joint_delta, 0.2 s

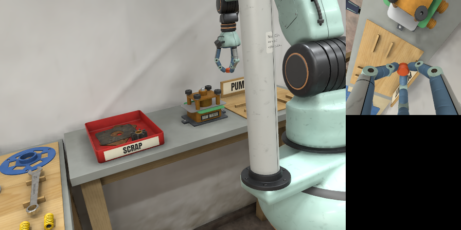R joints 14 21 97 2 56 -14, 475 -116 154, -1 0 -100, 100 -2 -1, 20, tips 0 -19 145, 16 10 146, -14 8 146. Torso joints 280. Base. Camera -411 515 408, 86 -35 -38, -41 -91 -9

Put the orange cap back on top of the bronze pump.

R447464554495483555485t500513493i482490489m517489490 B500500500
